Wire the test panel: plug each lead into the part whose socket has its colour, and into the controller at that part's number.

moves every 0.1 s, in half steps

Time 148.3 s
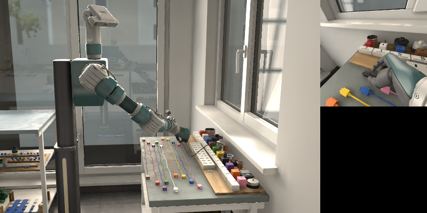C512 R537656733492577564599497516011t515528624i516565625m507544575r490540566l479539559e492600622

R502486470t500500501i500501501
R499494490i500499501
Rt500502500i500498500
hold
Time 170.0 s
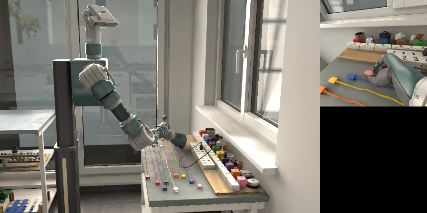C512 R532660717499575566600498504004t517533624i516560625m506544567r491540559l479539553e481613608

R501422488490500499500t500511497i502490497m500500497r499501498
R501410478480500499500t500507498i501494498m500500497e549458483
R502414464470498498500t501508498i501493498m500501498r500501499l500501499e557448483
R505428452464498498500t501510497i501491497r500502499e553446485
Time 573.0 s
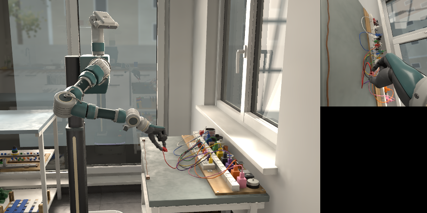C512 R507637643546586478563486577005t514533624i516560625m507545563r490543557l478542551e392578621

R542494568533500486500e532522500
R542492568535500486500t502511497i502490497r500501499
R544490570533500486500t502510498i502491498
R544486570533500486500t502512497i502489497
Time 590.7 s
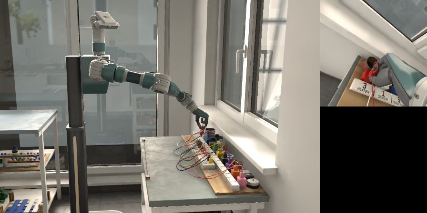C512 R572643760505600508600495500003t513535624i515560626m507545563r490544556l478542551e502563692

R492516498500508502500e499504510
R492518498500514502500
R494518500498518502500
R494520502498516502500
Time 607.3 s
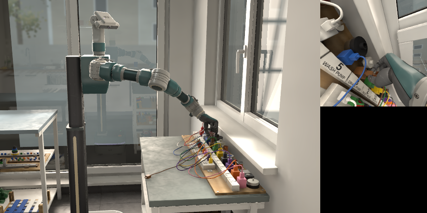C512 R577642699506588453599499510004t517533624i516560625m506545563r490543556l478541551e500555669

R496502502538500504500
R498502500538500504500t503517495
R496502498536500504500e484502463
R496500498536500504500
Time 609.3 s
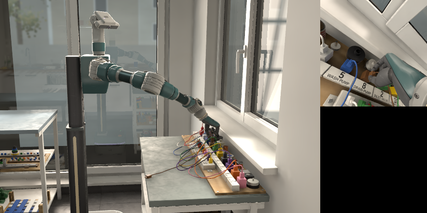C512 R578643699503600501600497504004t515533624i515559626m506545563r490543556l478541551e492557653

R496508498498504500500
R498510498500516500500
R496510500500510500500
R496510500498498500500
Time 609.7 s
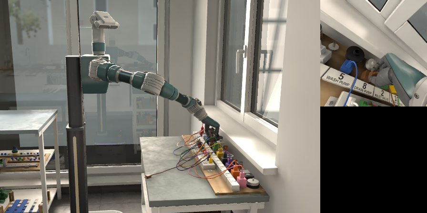C512 R578643699503600501600497499004t515533624i515559626m506545563r490543556l478541551e492558654

R496510498498494500500
hold
R496512498500498502500
hold
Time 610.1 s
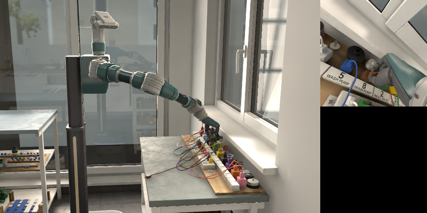C512 R578643699503600501600497502004t515533624i516559626m506545563r490543556l478541551e492558653

hold
R494512498498496500500t502523491i504476490
R492512496498494500500t503525490i505475489
R492512496498500500500i504474489
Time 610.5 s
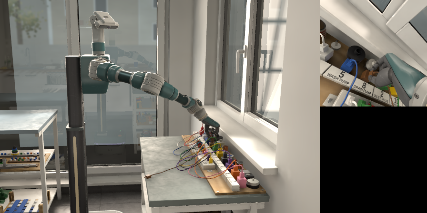C512 R577643699503600501600497505003t515534624i518559626m506545563r490543556l478541551e492558653

R494514498498504500500t502525490i502474488e502504504
R494516498498498500500t503525490e502502504
R494516498498490500500
R496518496500488502500
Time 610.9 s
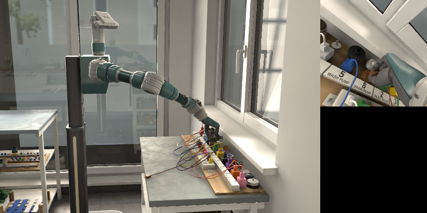C512 R577643699504600501600496507003t515534624i517559626m506545563r490543556l478541551e492557653

R496518496498490502500
R496520496498498502500
R496520498498506502500
R494522496498508502500
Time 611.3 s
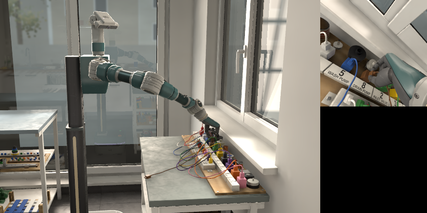C512 R578643699504600502600496509003t516534624i517559626m506545563r490543556l478541551e492557653

R494522496498508500500
hold
hold
R494522496498500502500
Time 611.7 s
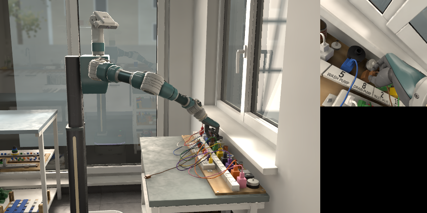C512 R578643699505600501600495505003t515534624i517559626m506545563r490543556l478541551e492558653

hold
R494522494498502502500t503530487i504470485
R494522494498508502500t504534484i506466482
R492524494498512502500t504535483i506465481
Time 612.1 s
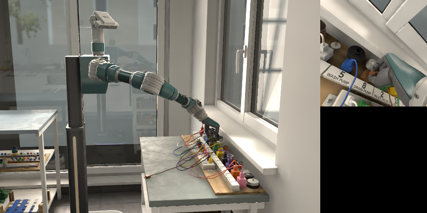C512 R578643698504600501600496503003t515534624i517559626m506545563r490543556l478541551e492558653

R492524494498504502500
R494524494498496502500
R494526494498492502500
R494528494
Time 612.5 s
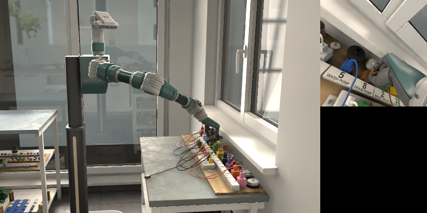C512 R578644699504600502600496504003t515534624i516559625m506545563r490543556l478541551e492558653

R494530492
R494530492496502502500
R494524494
R494524492498502502500
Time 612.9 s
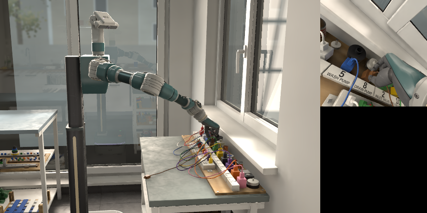C512 R577645699504600501600496504003t516534624i516559625m506545563r490543556l478541551e492559654

R494522492498502502500
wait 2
R494524492
R494526492
hold
R494524492
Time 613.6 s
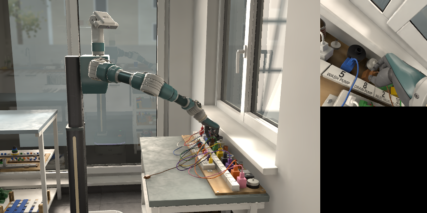C512 R577645699505600502600495504003t516534624i516559625m506545563r490543556l478541551e492559653

R496512496
R498500500
R498496502
R496494500
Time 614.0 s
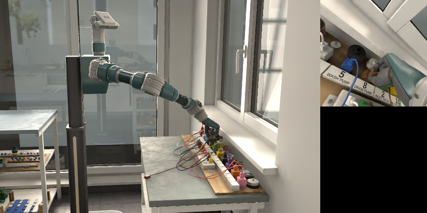C512 R578644699503600501600497504003t516534624i516559625m506545563r490543556l478541551e492559653

R496494500
Rt503533485i506467483r500501499
Rt504536483i507465481
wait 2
R498498500
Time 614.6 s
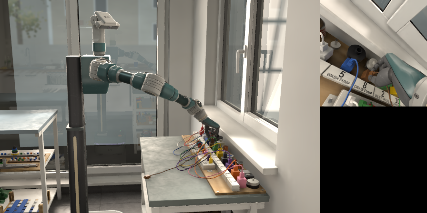C512 R577644699503600501600497503003t516534624i516559626m506545563r490543556l478541551e492558653

R498500500
R496502500t503527488i505473487m500500502r500499502l501500501e506498508
Rt500509496i501491496m500499507r500499504l500499503
Rt499496500i499504500r500496507l501497506
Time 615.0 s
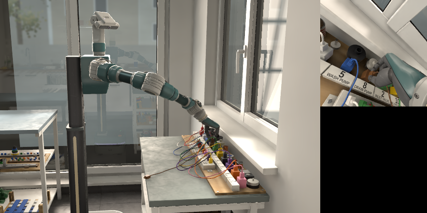C512 R578644699504600501600496504003t516533624i516559625m506544565r490542558l478541552e493558654

Rt499495500i499506500m500500509r500498507l501498507
Rt499495500i499506500m500500508r500499505
Rm500501507r500501503
Rt500499500i500501500m499501505r500500502l500500501
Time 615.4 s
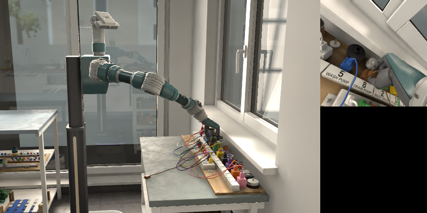C512 R577644698504600501600496503012t515528624i515566625m507543574r490540565l479539559e492558653

R496496504
R494476500i500499500
R488454493m500500501
R470440474
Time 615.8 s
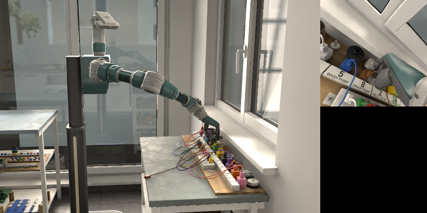C512 R577640698503600501600497503012t515528624i515566625m506544577r490540566l479539559e491555651

R453438453500502500500m500500498
R438448437496508502500
R430464432492514504500e451474441
R428478432490518505500e451474447
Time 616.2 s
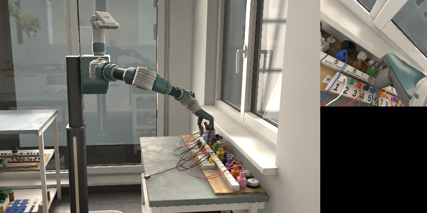C512 R567630687503600499600497500012t515528624i515565625m506544575r490540566l479539559e481549637

R430484430488520505500e451482453
R428488428486522507500
R428490426486524507500
R426494426486524507500
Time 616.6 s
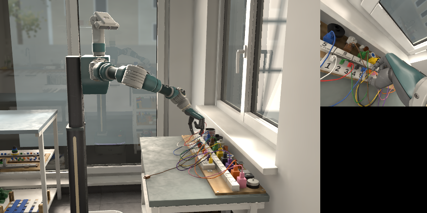C512 R550626669498599489598500482012t515528624i515565625m506544575r490540566l479539559e470546626

R426496428486524507500
R428498428484526507500
R428500428484526507500e452496473
R428500428484526507500
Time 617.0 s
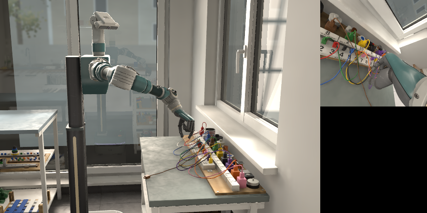C512 R534626653490598480593502464012t515528624i515565625m506544575r490540566l479539559e459546619

R428502426484526507500
R428506426486526507500
R428506426486526507500
R428510428486526505500
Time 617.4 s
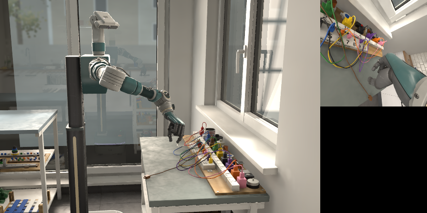C512 R520626638483595474586502449012t515528624i515565625m506544575r490540566l479539559e447547614

R430512428486524505500
R430516428486522505500
R430524428486522507500
R432534430488520507500
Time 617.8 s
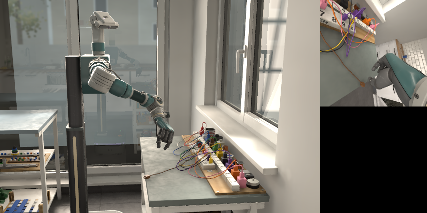C512 R503630620473591468574498433012t515528624i515565625m506544575r490540566l479539559e436548611

R436546435490518505500
R449562451494512502500
R464572466
R481566481498502500500
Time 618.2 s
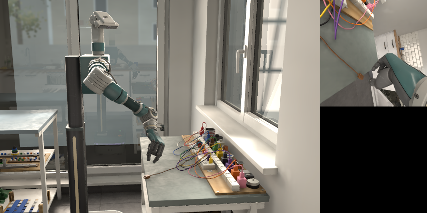C512 R492641609468588466568497427012t515528624i515565625m506544575r490540566l479539559e434548611

R492554494
R498530502
hold
hold
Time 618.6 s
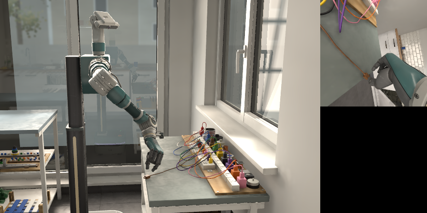C512 R491650607467588466568496426012t515528624i515565625m506544575r490540566l479539559e438550612

hold
hold
hold
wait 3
R496510498489500511500
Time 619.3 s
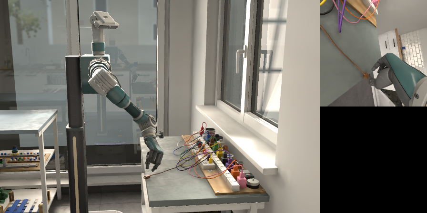C512 R491650607467588466568496426012t515528624i515565625m506544575r490540566l479539559e438550612

R494520496479500521500
R498528500475500527500
R498530504475500525500e566540528
R498530506481500519500
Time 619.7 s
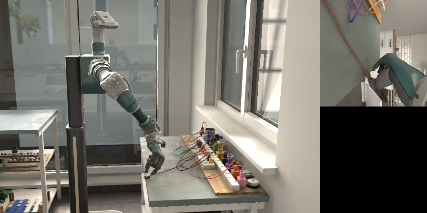C512 R490654606455576454568496427012t515528624i515565625m506544575r490540566l479539559e452556617

R496528504489500511500
R498516502494500504500
R496506500
hold
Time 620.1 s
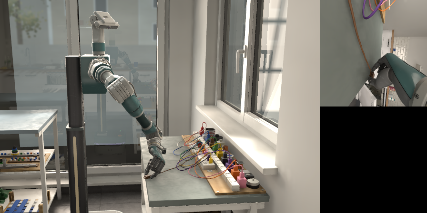C512 R490659606449569448568496427012t515528624i515565625m506544575r490540566l479539559e457560620

Rt500502500i500497500
Rt500504500i500495500
hold
Rt501501500i501494500
Rt501499500i501493499
Ri501492499
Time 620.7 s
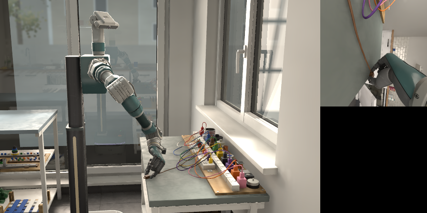C512 R490659606449569448568495427008t515530624i515562626m506544575r490540566l479539559e457560620

Ri501492499
Rt500499500i501492499
Ri501491499
Ri501491499
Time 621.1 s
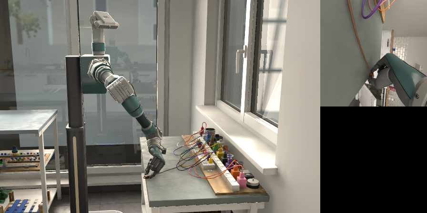C512 R490659606449569448568495427008t515528624i515559627m506544575r490540566l479539559e457560620

Rt500506499i501492497m500500499r500500499
Rt501511497i502488495m500500497r500500497l500501498
Rt502515496i503485493l501500497
Rm500500497r500500497l501500497
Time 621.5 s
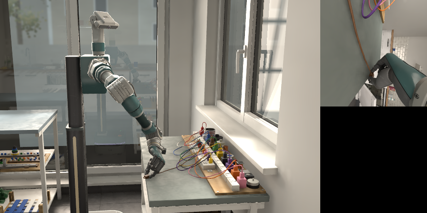C512 R489659606449569448568495427005t515530624i516557626m506544572r491540563l479539557e456560620

Ri503485495m500500497r500500497l501501498
Rm500500497l500500498
Rm500500497r500500497l500500498
R498498504t502515496i503483493m500500497l500500498
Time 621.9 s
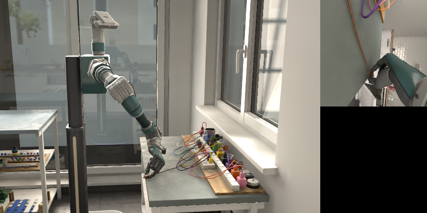C512 R489658606449569448568495427005t515530624i516557626m506544569r491540560l479540555e456560620

R502480506t502520493i503478490m500500497r499500497l500501498
R507458510504498500500t502521493i503477490m500500497l500501498
R513436515512492495500t503519494i501481492m500500497r500501498l500501498
R517424521522486491500t505512497i498487495m501500497l500501498
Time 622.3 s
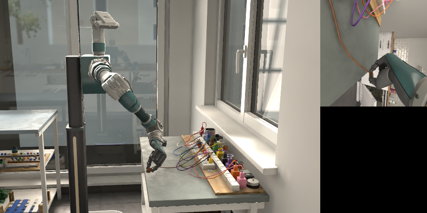C512 R492651608451571450570497429004t513531624i522555626m506544565r490540558l478541552e452556617

R525428525526484491500t505510498i496489496r500501499
R532438526528482490500t507512497i495487495m500501498r499501499l500501499
R538450530527480488500t505511497i499489496
R538458530527480488500r500502499
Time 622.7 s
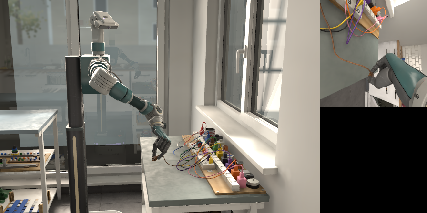C512 R500637614465585461580506440006t517529624i516556626m506545562r490542556l478542551e439549612

R540464532527482488500
R544468532527482488500t501511497
R546474536527482488500t500511497
R548480535527482488500
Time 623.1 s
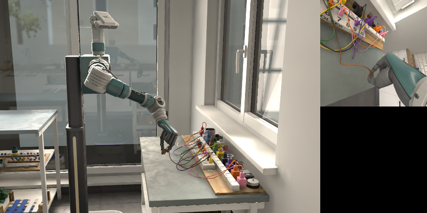C512 R510631622477594475588510453006t517530624i516557626m506545562r490543556l478542551e433547611

R552484537528482490500
R554488537526482491500t501512497
R548492535522486491500t501511497
R536494528516490493500
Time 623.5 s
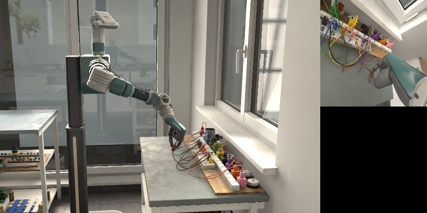C512 R522630629485598490593511466006t517530624i516557626m506545562r490543556l478542551e436547611

R519496517508494496500t500511497
hold
hold
hold
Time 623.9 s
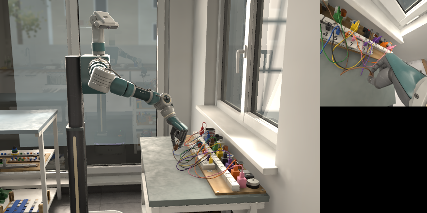C512 R524629630486599492594510468006t516530624i516557626m506545562r490543556l478542551e437547612

hold
hold
R496500502
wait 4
R498500504 B500499500
R498500506 B500498500
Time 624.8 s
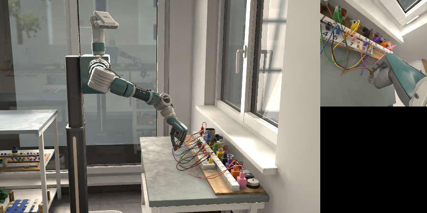C512 R523630631486599492594510468006t516530624i516557626m506545562r490543556l478542551e437547611

R496498508 B500497500
R497498510 B500496500
R497498512 B500495500
R497498514 B500494500
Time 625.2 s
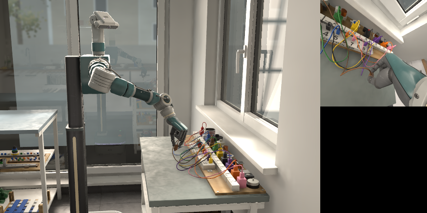C512 R523630631486599492594510468006t516530624i516557626m506545562r490543556l478542551e438548610

R495498516t499511497 B500493500
R495498518 B500492500
R497500518 B500491500
R497500520 B500490500
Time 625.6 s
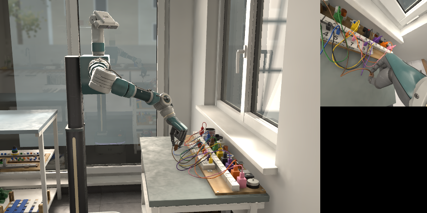C512 R523630631486599492594510468006t515530624i516557626m506545562r490543556l478542551e439548607

R495498522 B500489500
R493498524 B500489500
R493498526 B500488500
R496498528 B499487500
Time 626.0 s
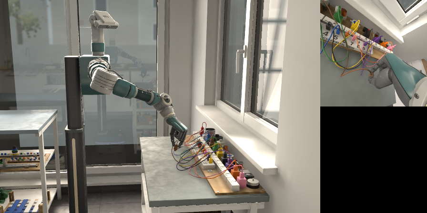C512 R523630631486599492594510468006t514530624i516557626m506545562r490543556l478542551e441548603

R496498528 B499486501
R496498528 B500486501
R496498532 B500486500
R496498532e516498503 B500485500
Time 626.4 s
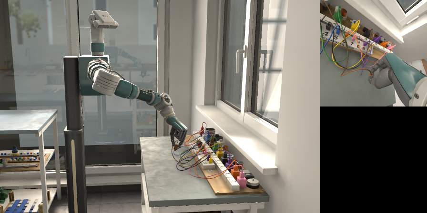C512 R524630631486599492594510468006t514530624i516557626m506545562r490543556l478542551e445549597

R494498532e516494503 B500484500
R494498532t502511497i502490497 B500484500
R494500534 B500484500
R492498536 B500483500
